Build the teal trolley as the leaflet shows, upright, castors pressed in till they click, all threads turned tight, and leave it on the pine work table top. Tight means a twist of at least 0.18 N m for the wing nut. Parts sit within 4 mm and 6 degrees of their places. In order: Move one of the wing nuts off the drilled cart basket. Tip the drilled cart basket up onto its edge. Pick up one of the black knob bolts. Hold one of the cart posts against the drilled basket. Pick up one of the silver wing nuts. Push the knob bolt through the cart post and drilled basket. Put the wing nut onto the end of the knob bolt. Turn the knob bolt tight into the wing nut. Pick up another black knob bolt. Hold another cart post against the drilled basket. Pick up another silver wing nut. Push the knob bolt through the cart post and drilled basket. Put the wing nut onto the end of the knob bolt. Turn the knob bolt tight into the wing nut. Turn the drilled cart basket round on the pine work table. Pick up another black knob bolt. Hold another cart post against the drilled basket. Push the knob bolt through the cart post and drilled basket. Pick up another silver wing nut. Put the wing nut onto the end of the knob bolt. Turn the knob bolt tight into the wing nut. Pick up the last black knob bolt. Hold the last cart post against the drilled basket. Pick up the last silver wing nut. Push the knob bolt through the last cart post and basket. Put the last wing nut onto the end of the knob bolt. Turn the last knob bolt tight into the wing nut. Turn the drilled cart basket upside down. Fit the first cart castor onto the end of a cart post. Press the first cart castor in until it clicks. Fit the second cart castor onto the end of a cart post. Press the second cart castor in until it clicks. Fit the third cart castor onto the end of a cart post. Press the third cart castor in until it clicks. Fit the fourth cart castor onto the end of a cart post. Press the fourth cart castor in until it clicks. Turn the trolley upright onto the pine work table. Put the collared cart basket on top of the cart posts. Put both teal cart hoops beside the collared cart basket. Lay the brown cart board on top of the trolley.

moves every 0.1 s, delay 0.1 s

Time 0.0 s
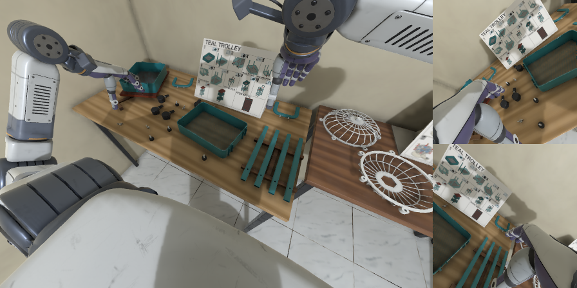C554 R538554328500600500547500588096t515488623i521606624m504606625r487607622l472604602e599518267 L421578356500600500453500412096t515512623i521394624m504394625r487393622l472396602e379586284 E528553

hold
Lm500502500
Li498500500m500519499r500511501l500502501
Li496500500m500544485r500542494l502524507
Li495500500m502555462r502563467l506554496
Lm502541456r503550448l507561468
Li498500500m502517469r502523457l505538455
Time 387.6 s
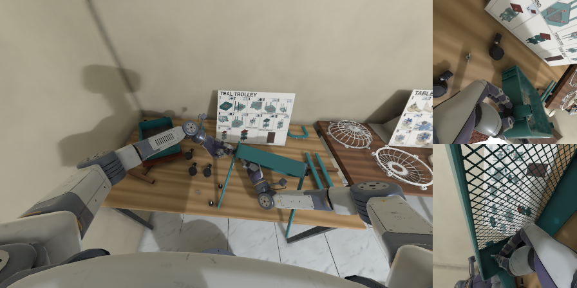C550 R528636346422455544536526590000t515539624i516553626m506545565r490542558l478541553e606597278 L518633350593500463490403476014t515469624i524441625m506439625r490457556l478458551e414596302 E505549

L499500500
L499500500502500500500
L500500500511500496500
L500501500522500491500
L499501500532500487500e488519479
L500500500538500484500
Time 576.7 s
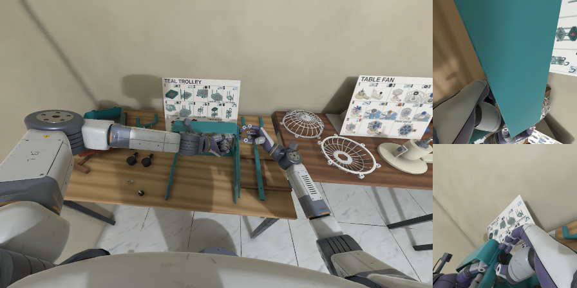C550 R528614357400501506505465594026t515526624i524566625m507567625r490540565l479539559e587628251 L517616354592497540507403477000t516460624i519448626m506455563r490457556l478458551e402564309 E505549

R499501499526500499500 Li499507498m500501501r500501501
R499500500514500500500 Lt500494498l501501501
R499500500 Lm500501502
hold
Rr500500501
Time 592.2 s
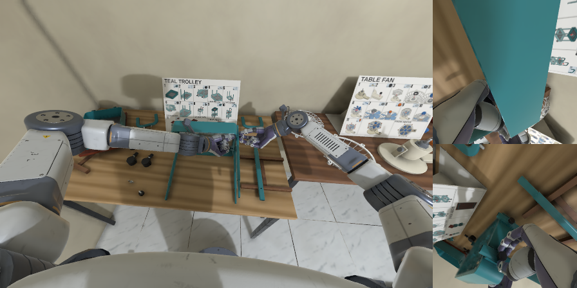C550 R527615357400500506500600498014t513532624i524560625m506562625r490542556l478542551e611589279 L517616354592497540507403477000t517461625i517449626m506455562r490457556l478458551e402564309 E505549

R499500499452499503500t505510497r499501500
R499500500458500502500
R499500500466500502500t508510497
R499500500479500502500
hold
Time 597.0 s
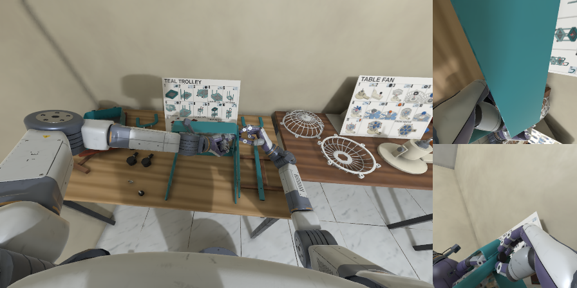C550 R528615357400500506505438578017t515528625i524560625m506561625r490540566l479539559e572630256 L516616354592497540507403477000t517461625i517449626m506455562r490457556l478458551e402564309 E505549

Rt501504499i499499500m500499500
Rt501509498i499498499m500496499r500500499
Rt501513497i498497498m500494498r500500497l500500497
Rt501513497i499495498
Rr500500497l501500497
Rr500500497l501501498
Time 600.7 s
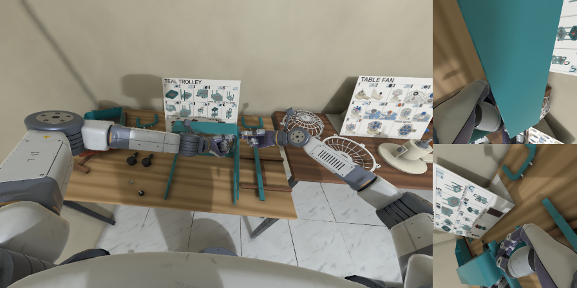C550 R528614358400500507504579561002t521539623i522552623m506561625r490542556l478542551e618594268 L517616353592497540507403477000t515462625i517449626m506455562r490457556l478458551e402564309 E505549

Ri500498500
Rt496507497i500501500m500493497r500500501l501499501
Rt495497500i501508502m500500499r500500503l500500503
R499503497499499500500t494488501i501514502m500506500r500498508l501498507
Rt494486501i501515502m500508500r500499506l500499504
R498502498499499500500t494487501i501515501m500507500r500499503l500499502
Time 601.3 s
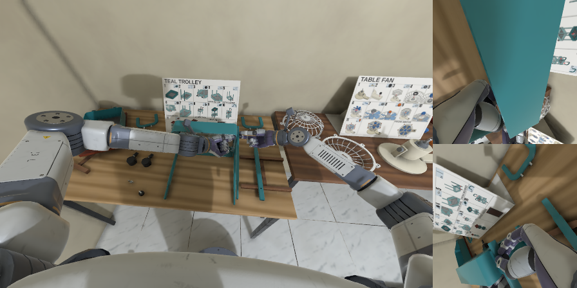C550 R528615357400500507504580560015t519532624i523559624m506565625r490541562l479540556e618594268 L517616354592497540507403477000t515461625i517449626m506455562r490457556l478458551e402565309 E505549

Ri501511501m500503500r500500502l500500502 Lt501486495i502509497
Rt499499500i500503500 Lt500491497i501506498
Rt500501500r500500502 L500500500t500492497i501505498m500500501l500500501
Ri500499501r500500502 Li501506498m500500502r500500501
Rt501501500l500499501
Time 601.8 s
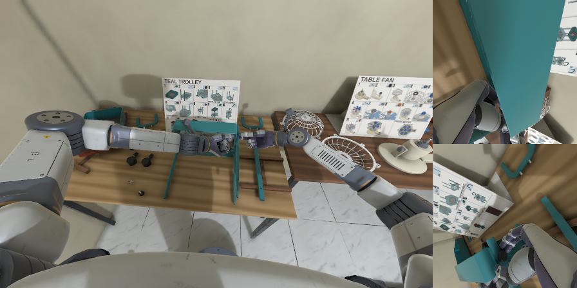C550 R527615357400500506504580560031t514524624i523570625m506569625r490541565l478540558e617594268 L517616354591497540507403477000t516461624i517447626m506455563r490457556l478458551e402564309 E505549

Li501507498
hold
Ri501499500l501500500
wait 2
R500500500500501500500i500498499
R501500499502502500500t500505499i499496499m500498499r500500499l500500499
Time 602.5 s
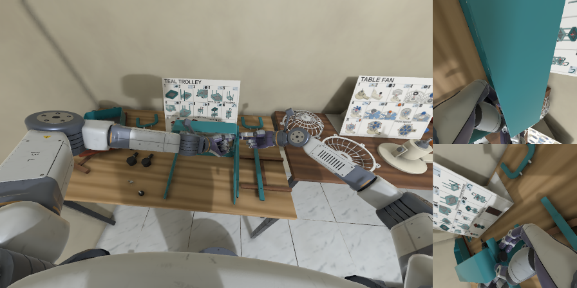C550 R527615357400500506504580560030t515524624i524569626m506569625r490541566l479539559e617594268 L517616354591497540507403477000t516462624i517448626m506455564r490457557l478458552e402564309 E505549

R501501499512502499500t501509498i499494499m500496499r500500497l500500497e504502493
R500500500523501498500t501510498i499495499m500495499
R500500500532500498500t500496501i500502501m500502501r500499501l500500502
R498499500537499498500t499496501m500502501r500500502l500500502e480542475
R498500500538500497500t499495502i501504501m500502501e462558470
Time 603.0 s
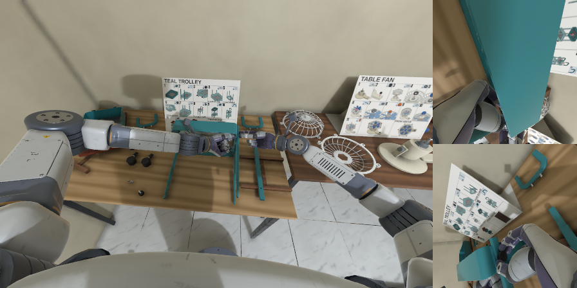C550 R528614357400500508507558581019t516530623i523564625m506565624r490540564l479539557e618598263 L517616354591497540507403477000t516462624i517448626m506455564r490457557l478458552e402564309 E505549

R498500500537500497500i501504501l500500501e446562470 Lt501491497i501507497
R499501500535500497500t499500500e435556475 Lt501489497i501509497l501500500
R499502499532501498500 Lt501490497i501508497m500500499r500500499
R499502499527501499500i500502500 Lt500492498i501506498
R499501500515500500500 Li501507498m500500501r500501500
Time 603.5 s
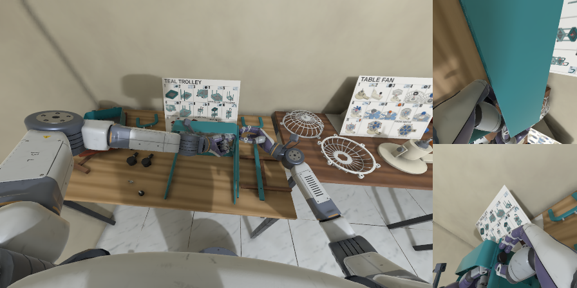C550 R528615357400501509508490599027t515526624i524568626m506568625r490541566l479539560e587628249 L517616354591497540507403477000t516461624i516448626m506455564r490457557l478458552e402564309 E505549

Ri500499499
R499500500501500500500 Lr500500501
Lt501491497i502508497
Lt501489496i502509497m500500499r500499499
Rt500504500i500496500m500495500 Lt501487495i502512496m500500498
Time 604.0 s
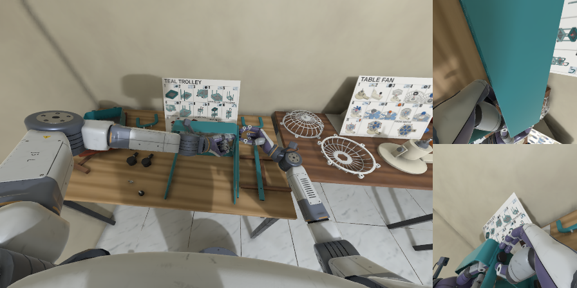C550 R528615357400500509508481598026t515527624i524568625m506568625r490541566l479539560e585629249 L516616354591497540507403477000t516461624i517448626m506455565r490457557l479458552e402564309 E505549

Lt500492497i500507498l500500499
Rm500495500
Rt500504500i500496500m500495500 Lm500500501r500500501l500500501
Rm500499500 Li501506498
Rt500499500i500496500
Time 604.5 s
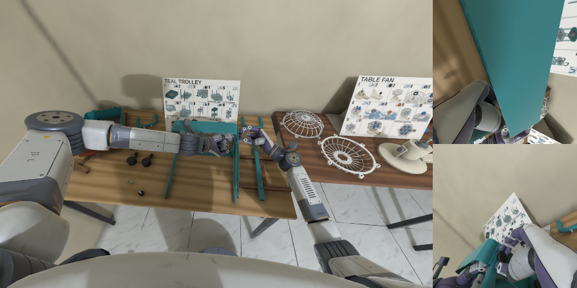C550 R528615357400500509508481598017t515530625i524562625m507562626r490541566l479539560e585629249 L516616354591497540507403477000t516462624i516448626m506455564r490457557l478458552e402564309 E505549

Ri500496500m500501499 Lm500500501
Rt500502499i499500500m500498499
Rt501508499i499499500m500496499l500500499
Rt501512497i499498498m499494498r500500497l501500497
Rt501513497i499495498
Rm500494498r500500497
Rm500494498r500500497l501500498
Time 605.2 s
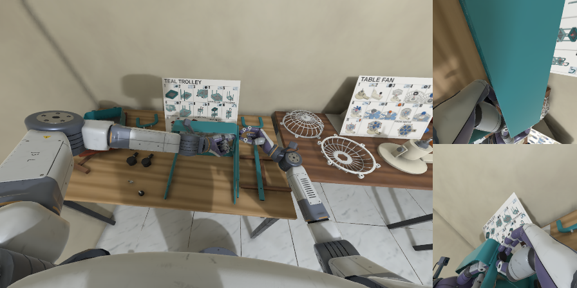C550 R528615357400500508508481598015t515531624i523561625m506562625r490540562l479539556e585629249 L516616354591497540507403477000t516462624i517448626m506455565r490457558l478458552e402564309 E505549

Rl500500498
Rr500500497l500500498
R500500500497500501500r499500497l500500498
R499500500488500501500
R499500501479500501500r500501497l500501498
R499500500475500502500
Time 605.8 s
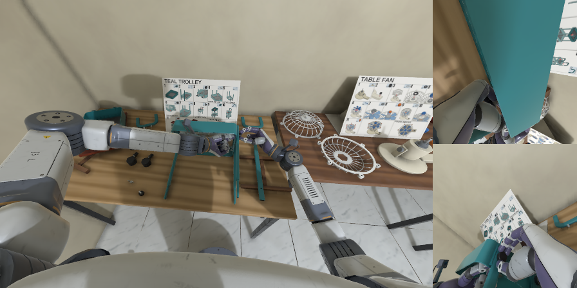C550 R528615357400500508508493599015t513532624i523560625m506562625r490540559l479539554e588628249 L516616354591497540507403477000t516462624i517448626m506455565r490457558l478458552e402564309 E505549

R499500500477500502500 Lt500490497i501507498
R500501500486500501500t505510497m500492497r499501499l500501499 Lt500488496i501508497m500500499r499500499l500500499
Lt500490497i501507498
Rt507511497r500501499l500501499 Lt500492497i501506498
Ll501500500
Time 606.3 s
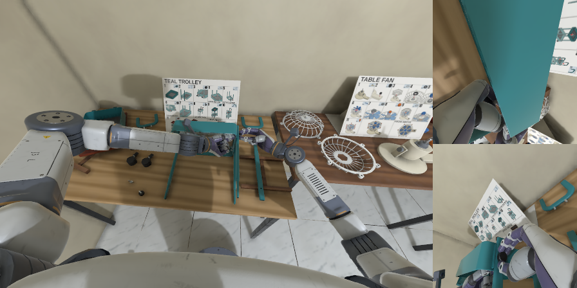C550 R528615357400500508508519598014t511532624i524560625m507562626r490542556l478541552e602620252 L517616354591497540507403477000t516461624i516447626m506455564r489457557l478458552e402564309 E505549

R500501500497500500500 Lm500500501r500500501
R500500500488500501500 Lt500492498l501501501
R499500500479500502500t507511498r499501500
R500500500475500502500
R500500500476500502500 Lt500491497i501508497
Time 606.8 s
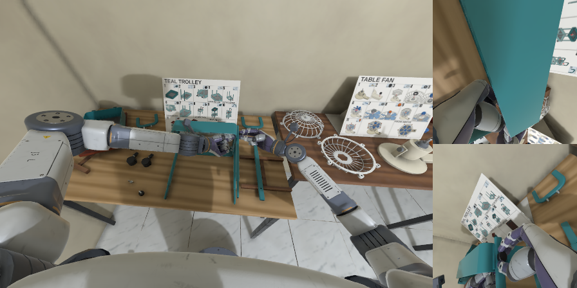C550 R528615357400500508507539592014t512532624i524560625m507562626r490543556l478542551e606615254 L516616354591497540507403477000t516461624i516448626m506455565r490457558l479459553e402564309 E505549

R500501501485500501500t508511497 Lt501489496i502510497m500500499r500500499l500499499
Lt501488496i502511496m500500498r500500498
R501501500 Lt501487495i502513495
Lt500491497i501508497l500500499
Lt500490497m500500501l501500500
Lt501485494i502514495r500500501
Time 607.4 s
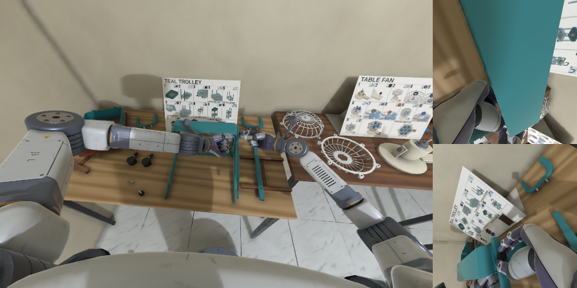C550 R528615357400500508507554584014t515532624i524560625m507562626r490543556l478542551e610610258 L517616354591497540507403477000t516461624i516448626m506455563r490457556l478458551e402564309 E505549

Lt501482493i503516493
Lt502481492i504519492m500500499r500499500
Lt501483493i503517493
Lr500500499l500500499
Lr500500499
Rt504511497i499496499m499491496 Lt501480492i501520491
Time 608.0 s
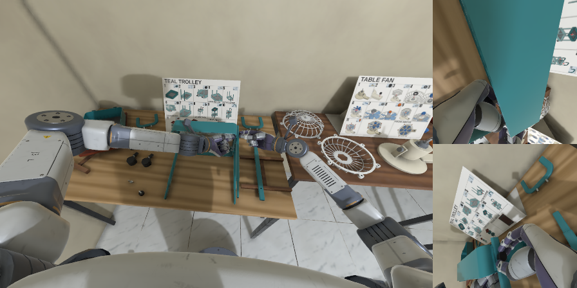C550 R528615357400500508507554584014t515532624i524560625m507562626r490543556l478542551e610610258 L517616354591497540507403477000t517461624i519448626m506455563r490457557l479458551e402564309 E505549

L500500501501500500500t502476489i502524488
L500501501503500500500t502473487i503527486
L500501501505500500500t503469485i505530484
R500500500 L500502501509500499500t502477490i504522490m500499499
L500503501512500499500t501481492i503517493r500499499
L500504501514500499500r500500499
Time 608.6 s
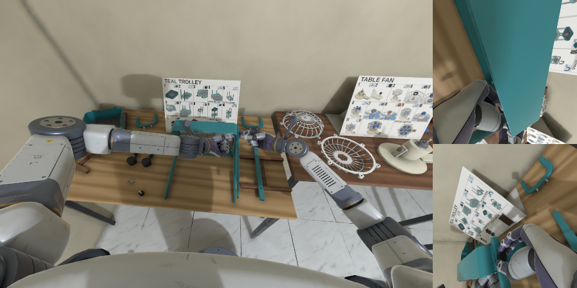C550 R528615357400500508507554584014t515532624i524560625m506562625r490543556l478542551e610610258 L517616354592492539506406467000t517461624i517449626m506455563r490457556l478458551e401572306 E505549

L500505501515500499500t501477490i504521490
L500505502515499499500t502474488i504525488
R500500499 L500504502514499498500t502470485i505528485
L501504502514500498500t502467483i506530484
L501504503515500499500t503464480i507532481
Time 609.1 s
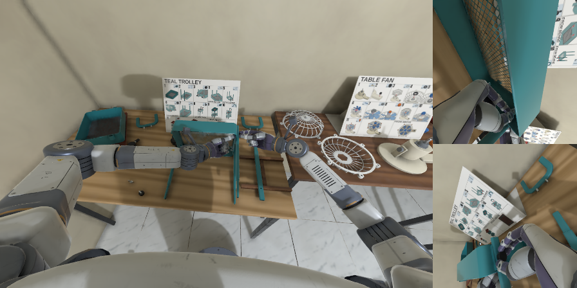C550 R528615357400500508507554584014t515532624i524560625m506562625r490543556l478542551e610610258 L517617355591481536505416445000t518461624i517449625m506454562r490457555l478458550e400585301 E505549

R500500499 L500504504515500499500
L501504504515500498500
R500500498 L501504504515499498500
L500504505515499499500
Rt503509498 L500504505514500499500e509530480
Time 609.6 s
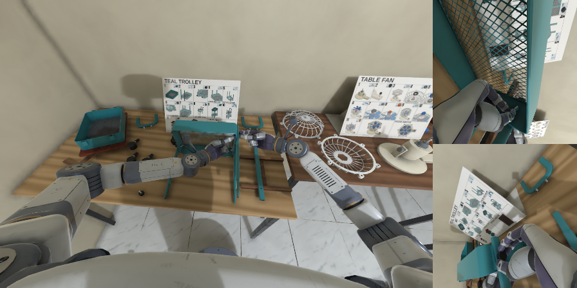C550 R528615357400500509507554584014t515533624i524561625m506563626r490543556l478542551e610610257 L517618356591469528502437423000t518462625i517451625m506454562r490457555l478458550e403602290 E505549

R500500498 L501504505512500499500
R499500497 L500504505510499499500
L500503504506499500500
L500503503t501462480i506529483
Rt502507498m499489495 L500503503501500500500
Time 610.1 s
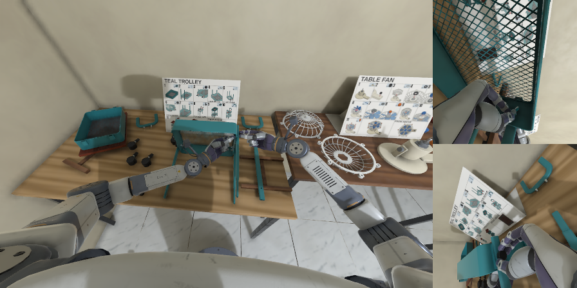C550 R528614357400500509507554584014t516534624i524563626m506564626r490543556l478542551e610610257 L517619357590463522502452413000t519463625i517452625m506454562r490457555l478458550e406611285 E505549

hold
hold
L500502503499499500500
hold
hold
